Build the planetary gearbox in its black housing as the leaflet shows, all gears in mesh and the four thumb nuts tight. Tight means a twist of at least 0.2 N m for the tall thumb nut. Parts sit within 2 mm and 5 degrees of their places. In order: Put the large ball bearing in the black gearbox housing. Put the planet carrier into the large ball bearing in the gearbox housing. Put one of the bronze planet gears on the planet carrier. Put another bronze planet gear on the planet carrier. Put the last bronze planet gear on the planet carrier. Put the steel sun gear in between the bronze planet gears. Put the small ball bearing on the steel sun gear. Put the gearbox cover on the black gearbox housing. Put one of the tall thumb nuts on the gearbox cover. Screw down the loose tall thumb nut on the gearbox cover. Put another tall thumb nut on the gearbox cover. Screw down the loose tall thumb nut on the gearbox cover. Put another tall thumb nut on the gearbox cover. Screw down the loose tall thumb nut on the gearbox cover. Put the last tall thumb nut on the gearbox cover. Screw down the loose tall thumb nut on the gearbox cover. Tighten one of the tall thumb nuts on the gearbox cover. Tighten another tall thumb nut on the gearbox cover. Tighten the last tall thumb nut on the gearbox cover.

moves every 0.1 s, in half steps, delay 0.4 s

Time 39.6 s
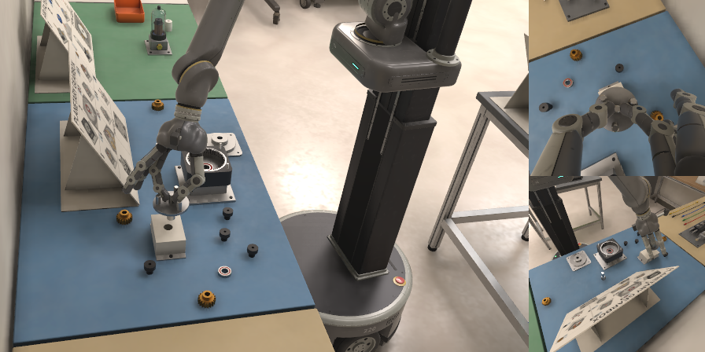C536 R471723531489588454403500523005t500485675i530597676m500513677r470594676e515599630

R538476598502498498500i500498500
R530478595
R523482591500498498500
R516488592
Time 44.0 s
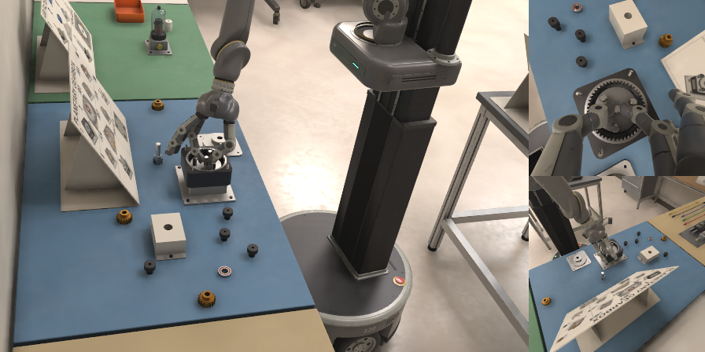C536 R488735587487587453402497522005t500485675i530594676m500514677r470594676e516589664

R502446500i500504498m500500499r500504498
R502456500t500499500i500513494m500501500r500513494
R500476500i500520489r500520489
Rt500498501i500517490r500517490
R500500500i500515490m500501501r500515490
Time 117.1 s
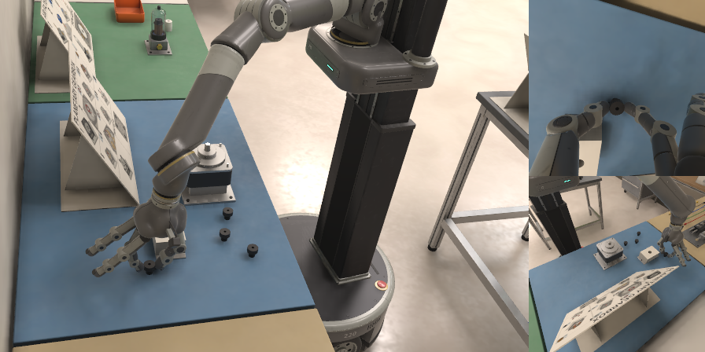C536 R462751500485599494408484465022t500476677i530622660m500522681r470626655e512634581

hold
R502476502
R507452509
R516436523
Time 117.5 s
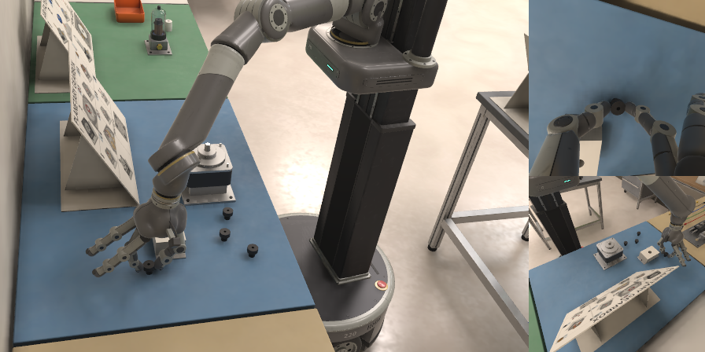C536 R462751500485599494408484465022t500478676i530622660m500523682r470626655e512634581

R531438542
R537446555500500500500
R539456566e498410546
R541460578e499412553
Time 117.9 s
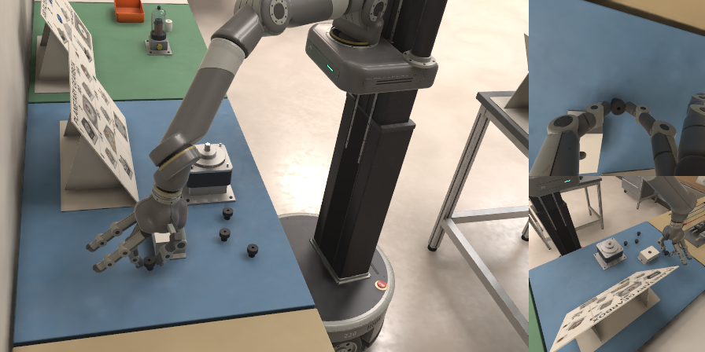C536 R462746501485599494408483465022t500478676i530622660m500523682r470626655e511628582

R543464589e507412554
R544468595e513418553
R544474599e515426553
R542476599e517430552
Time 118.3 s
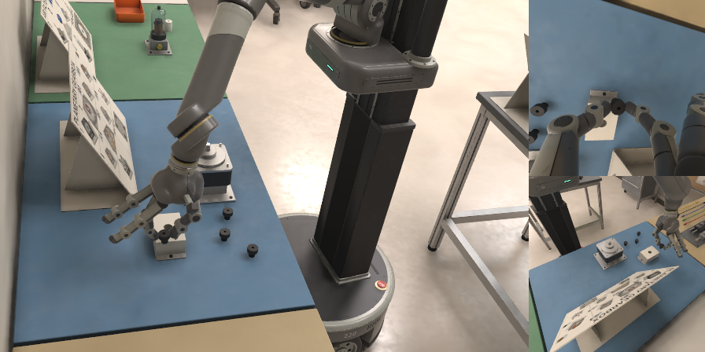C536 R471733514484598493408482465022t500478676i530622660m500523682r470626655e511602594

R541478601e522434550
R541478601e526440551
R539478602e528444551
R537480602e530448550
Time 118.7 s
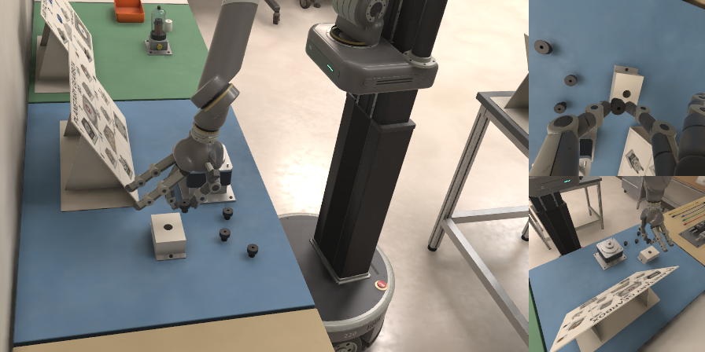C536 R479727533484598493408482465022t500478676i530622660m500523682r470626655e514588603

R533480601e532452550
R529484600e530456548
R524486597e527462545
R517490588e523472543
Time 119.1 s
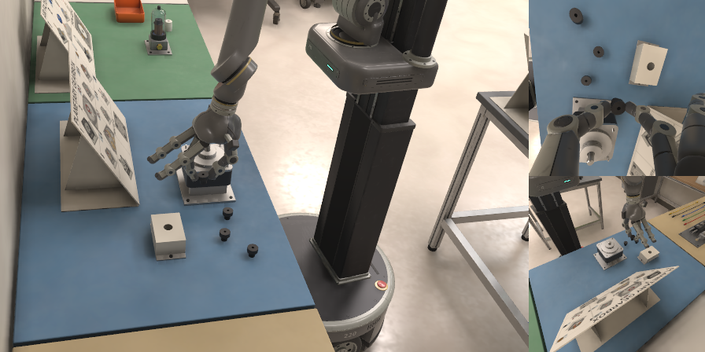C536 R488722555484598493408482465022t500478675i530622660m500523682r470626655e520574614

R510494581e518480538
R504502580e511486532
R502512580e502492521
R502526561e495504495
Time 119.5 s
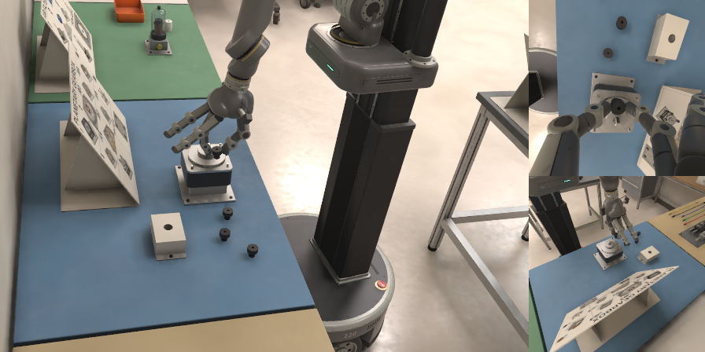C536 R495718577484598493408483465022t500478675i530622660m500523682r470626655e528563624

R500534536e493514470
R500524514e495512473
hold
hold
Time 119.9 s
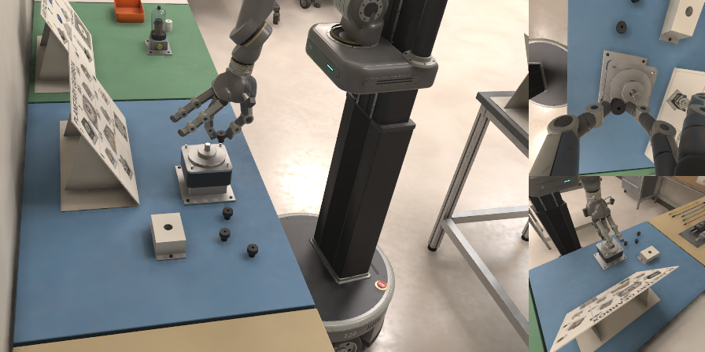C536 R496719595484599493408483465022t500478675i530622660m500523682r470626655e531560631

hold
hold
hold
hold
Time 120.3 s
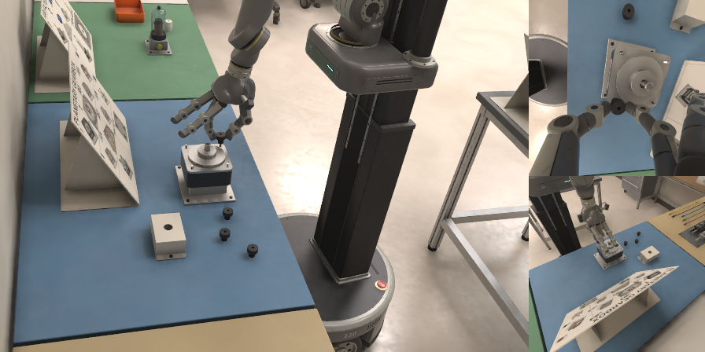C536 R496723600485599494408483465022t500478675i530622660m500523682r470626656e529561627

R504504503
R508512503
R509514506502500502500
R506508503501500506500
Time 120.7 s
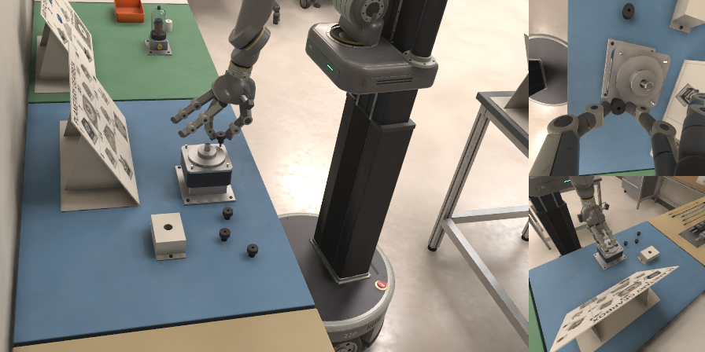C536 R496723600485599494408483465022t500478675i530622660m500523682r470626656e529561627

R500500500499500508500
R494492499499500508500
R494494497499500508500e544508447
R498502500e529512452
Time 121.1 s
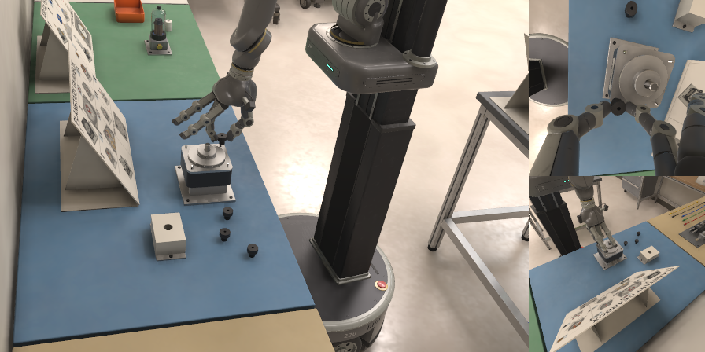C536 R497725601484599494408483465021t500479675i530622660m500523682r470626656e532562620

R500510500500500502500e514516464
R498510500500500502500e509516471
R498506500e507510483
R500500500500500502500e503502492
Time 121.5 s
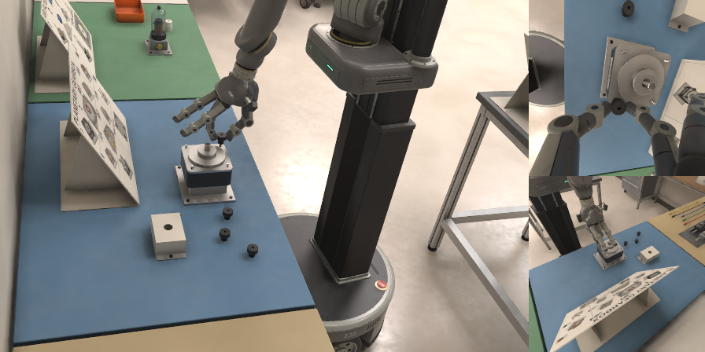C536 R497725601479597493409478465021t500479675i530622660m500524682r470626655e542563606

Re500500498
hold
hold
R500500500500506500500
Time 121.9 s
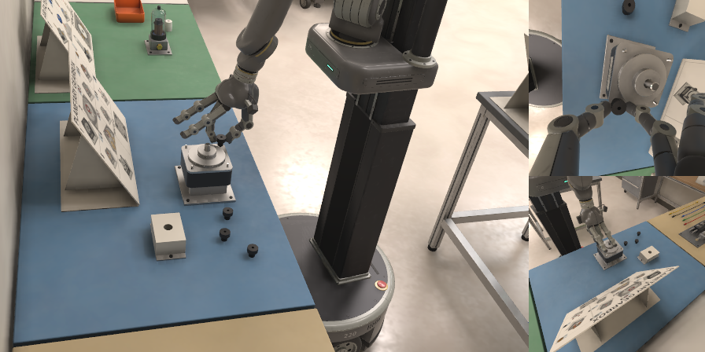C536 R497727601478597492409477465021t500479675i530622660m500523682r470626655e545566599

R500500502500512500500
R500500502500520500500
R500500500500526500500
R500498498500530500500
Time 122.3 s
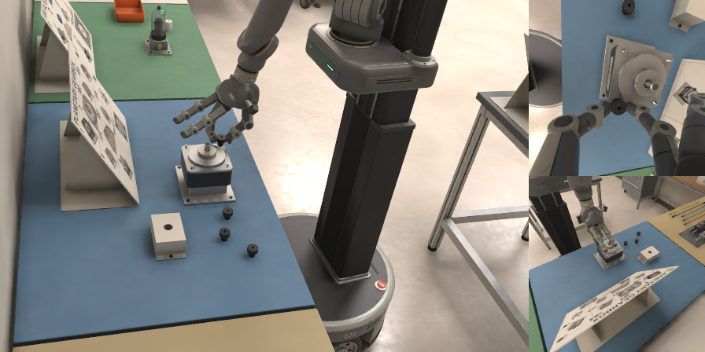C536 R497727601477597492409476465021t500479675i530622660m500523682r470626655e545566599

R500498498500534500500
R500498498500538500500
R500498498500540500500
R501500496500546502500
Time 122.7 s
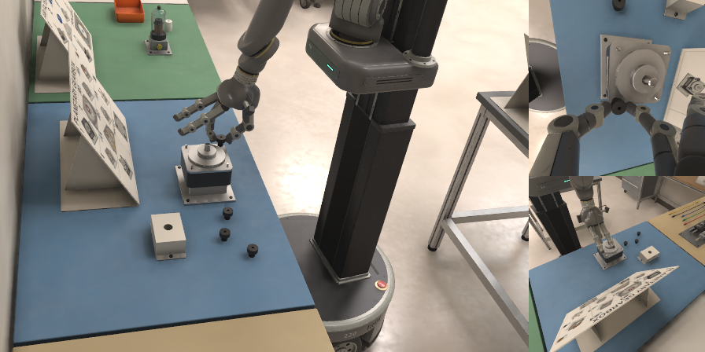C536 R497727601477597496405476479021t500479675i530622660m500524682r470626655e544566600

R501498496500554502500
R499498496500560500500
R497500495500566500500e484504507
R497498495500568500500
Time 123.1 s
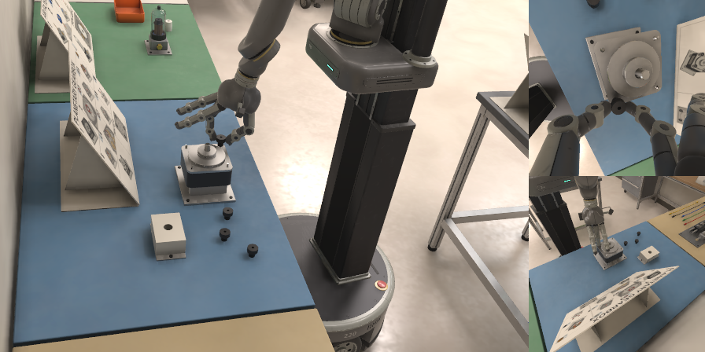C536 R497727600477597503403476511021t500479675i530622660m500523682r470626655e544566600

R497498495500568500500
R496500497500568500500
R494500497500568500500
R494500497500568500500
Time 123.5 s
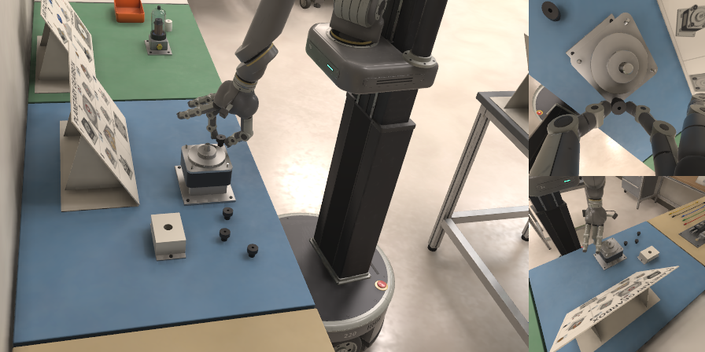C536 R497727600480597513416476549021t500479675i530622660m500523682r470626655e542566601

R496498499500564500500
R496498499500538500500
R498500502500512500500t500497501
Rt500495502
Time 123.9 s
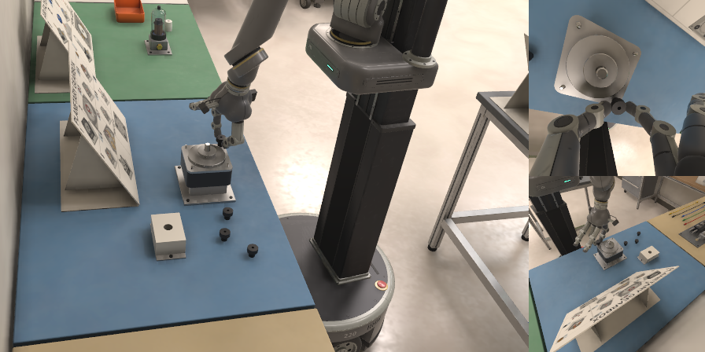C536 R497727599490597522458476587021t500479675i530622660m500523682r470626655e539569600

R500500500500500500500t500493503
Rt500493503
Rt500493503
hold
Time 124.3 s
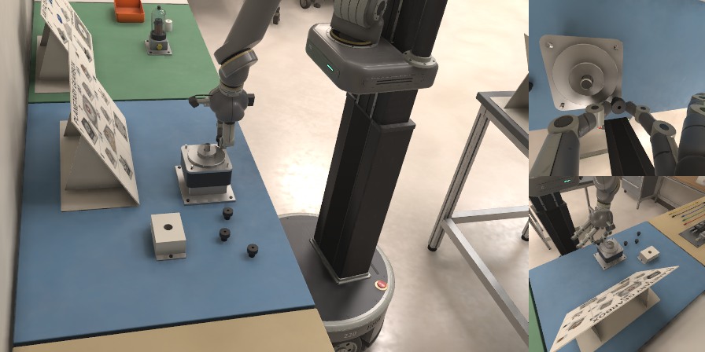C536 R497727599496597523480476595021t500479675i530622660m500523682r470626655e538570600

Rt500494502
Rt500495501m500491497
R499504496500510500500t500498501i500502498m500496499
R499504496500524500500t500499500i500501500m500501500
R497502495500532500500t500498500m500502500
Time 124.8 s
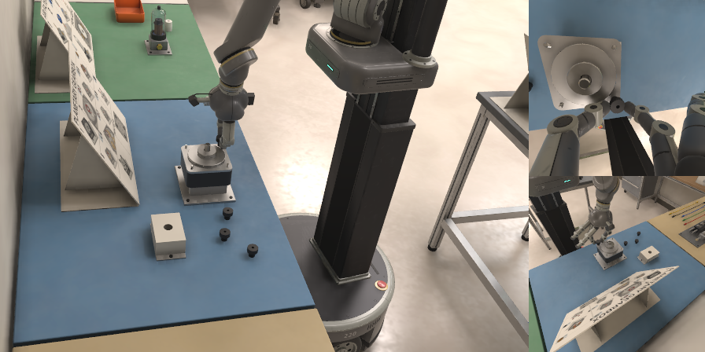C536 R497726599496597523481476595021t500477676i530622660m500522682r470626655e538569600

R492502497500536500500t500496500i500501499m500503499
R492492497500526502500t500493501i500500501m500503499
R494478499t500486501i500501499m500509498
R501468504t500481501i500501499m500514497r500499501
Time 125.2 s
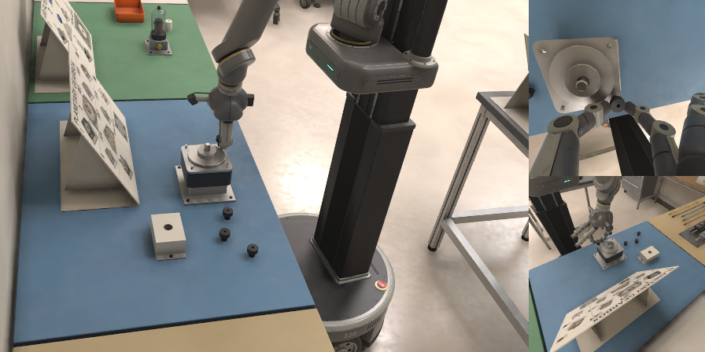C536 R497726599500597524492476597022t500478676i530621660m500523682r470626655e537570600

R504464511498500500500t500477500i500502498m500519497
R506474521494500499500t500474500i500505496m500522498
R512488537492498501500t500472500m500524499
R514496545489500502500t500475499m500525499
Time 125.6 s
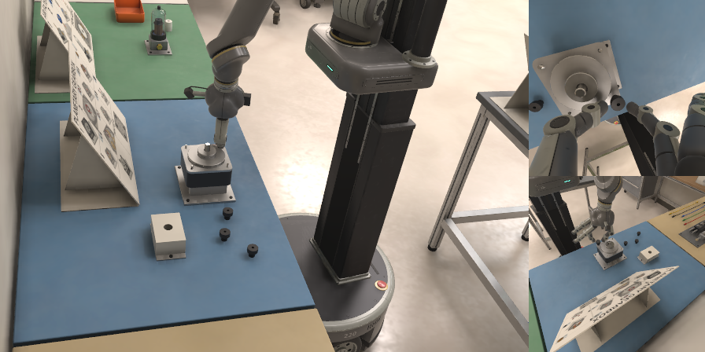C536 R497723598502597523507477597035t500470676i530621661m500529681r470626656e537569600

R516500547487500502500t500475499m500525499
R516502547487500502500t500483499
R516502547488500500500
R518502548486500500500m500503500
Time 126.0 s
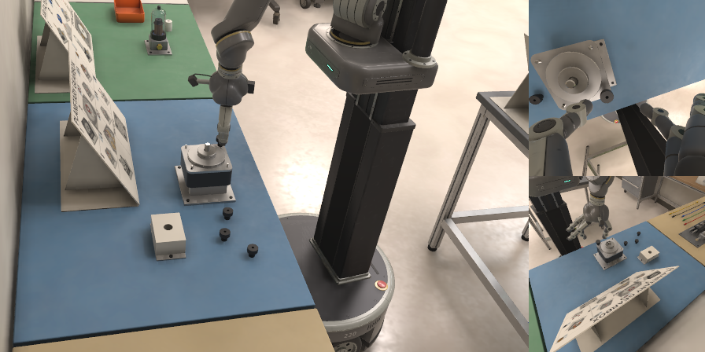C536 R498719604502598518507482598089t500442677i530624658m500555679r470625656e540564607

R516504547486498502500
R513512541489498502500t500499500
R509524530492500501500
R505536517
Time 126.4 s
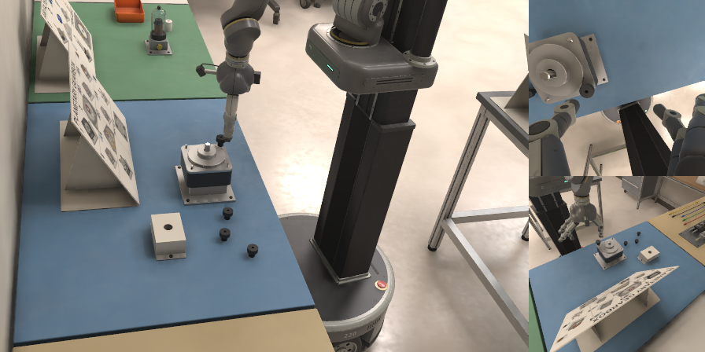C536 R502719614501600509507491599129t500423676i530625657m500575678r470625656e538559618

R499542508498500500500
R498530500t500501500
hold
R500500500
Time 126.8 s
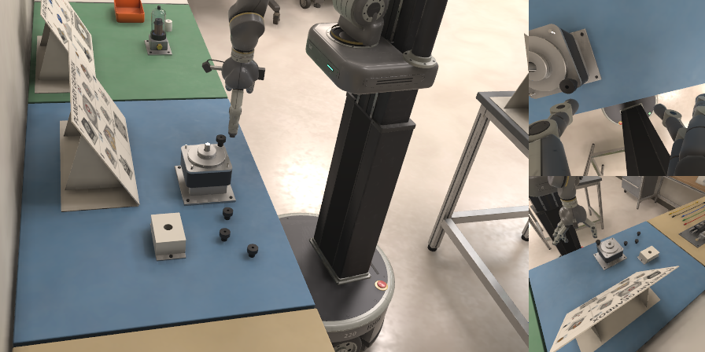C536 R505723622500600501506499600130t500422676i530625657m500576678r470625656e533559629

hold
hold
R500500500
hold
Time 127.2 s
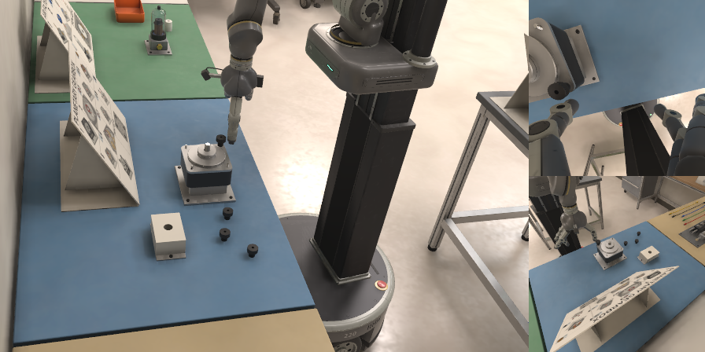C536 R504728622500600500506500600130t500422676i530625657m500576678r470625656e527563628

R494498489498502500500
R484496473
R481496470500502500500
R480496474t500499500
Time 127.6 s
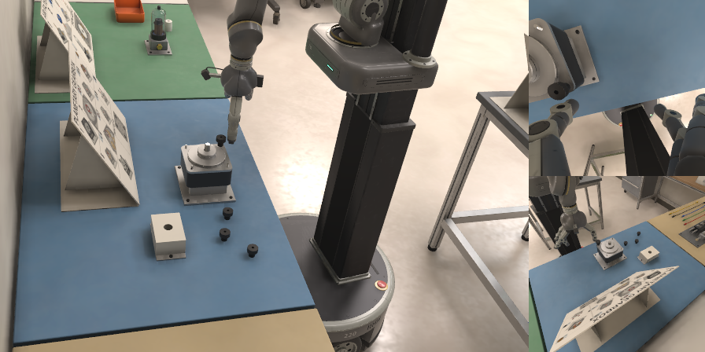C536 R504728623500600500506500600130t500422676i530625657m500576678r470625656e527563629

R473496479
R468496486t500496499
R466498496
R469498505
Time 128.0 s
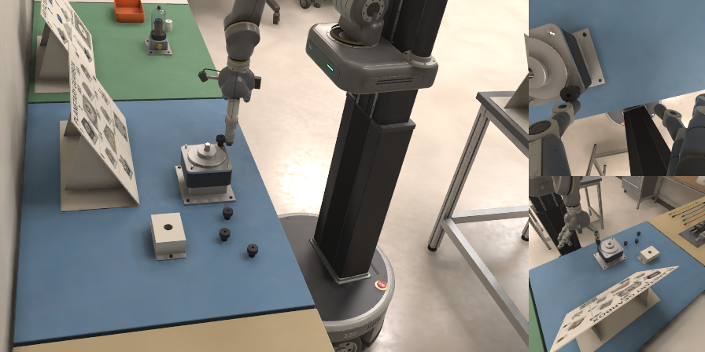C536 R503727618501600500507500600127t500425676i530625657m500576678r470625656e527563627

R474500512t500504501
R478500519t500506502
R486502524t500508502
R493502527t500510502
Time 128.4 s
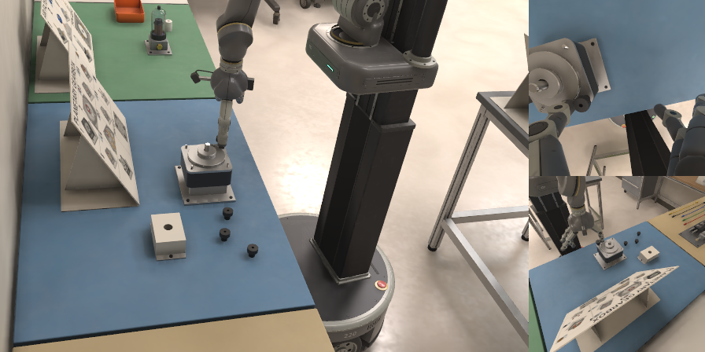C536 R497727615500600500506500600135t500417675i530625657m500576678r470625656e527564625

R503502529t500511503
R515502529t500512503
R526502523t500512503
R534504514t500510502
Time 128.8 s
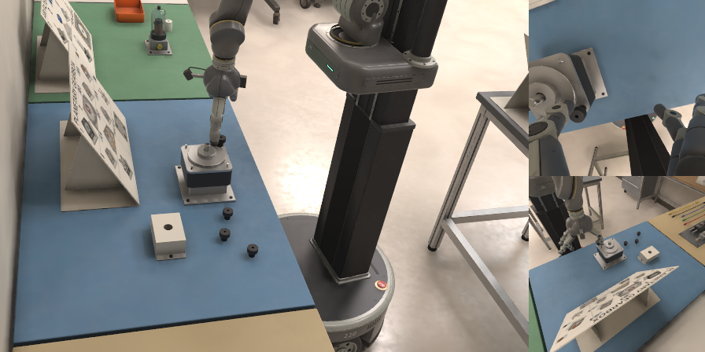C536 R492727618500600500508500600136t500416674i530625657m500576678r470625656e525565627

R536504504
R535504498t500500499
R528502491t500496499
R523502486t500493499
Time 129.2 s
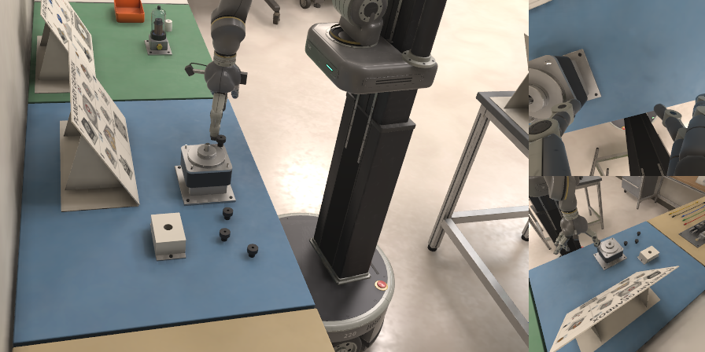C536 R494727623499600499511501599125t500427677i530625657m500576678r470625656e524564630

R518500481t500490498
R509498473t500488498
R497498471t500486497
R485498471t500484497
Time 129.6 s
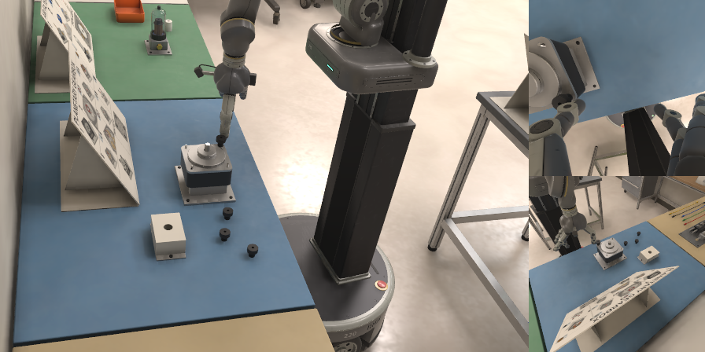C536 R500728623500600500509500600119t500433677i530625657m500576678r470625656e526563630

R474496477t500484497
R466496484t500486497e493502505
R466498496t500493498e490504510
R473500505t500498499e490504508
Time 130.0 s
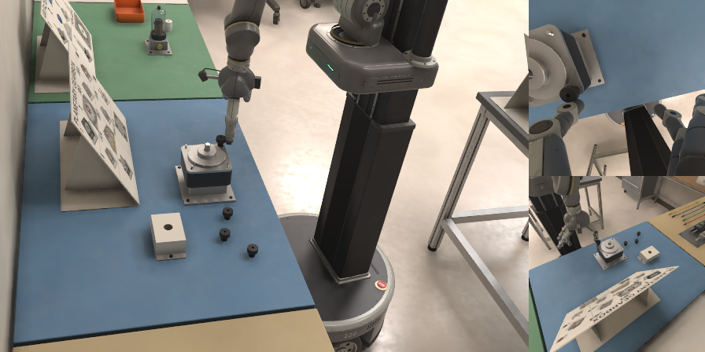C536 R503727618501600500507500600123t500430677i530625657m500576678r470625656e527563626

R480500509t500501500e490504508
R481500513t500504501e490502510
R484500520t500506501e492502513
R492502525t500508502
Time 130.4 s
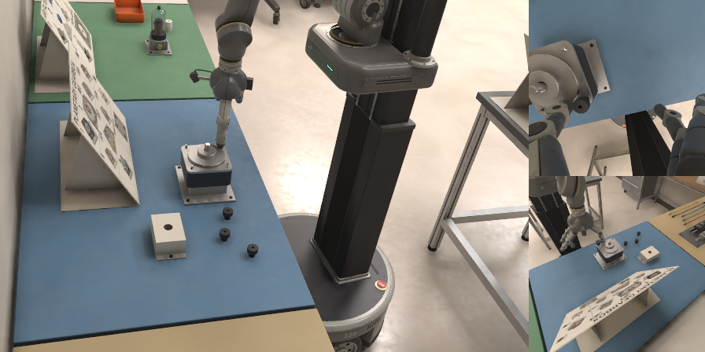C536 R497727615500600500507500600139t500413674i530625657m500576678r470625656e526564626

R504502525t500509503
R514502525t500511503
R525502523t500513503
R534502516t500513503
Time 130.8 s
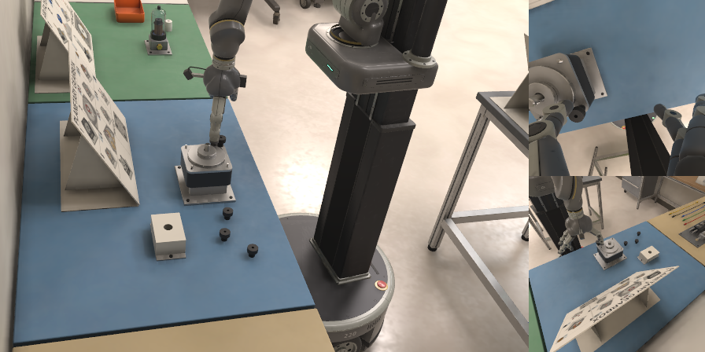C536 R492727619500600500508500600139t500414673i530625657m500576678r470625656e524565629

R539504507t500510502
R539504497
R531504487
R523502482t500496500
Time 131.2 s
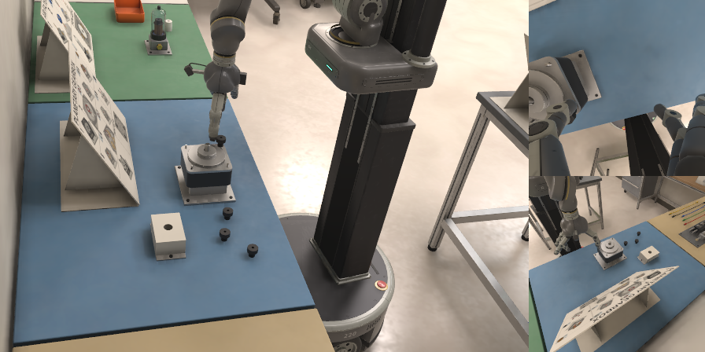C536 R493727623499600499511501599130t500422675i530625657m500576678r470625656e524564631

R518500477t500492499
R511498471t500490499
R499498469t500487498
R485498471t500485497
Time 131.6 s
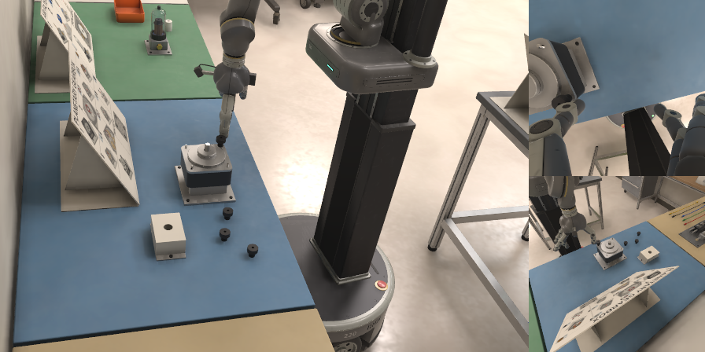C536 R500728623500600499509501600119t500433677i530625657m500576678r470625656e525563631

R474496477t500485497
R467496482t500485496
R463496493t500490497
R469498503t500497499
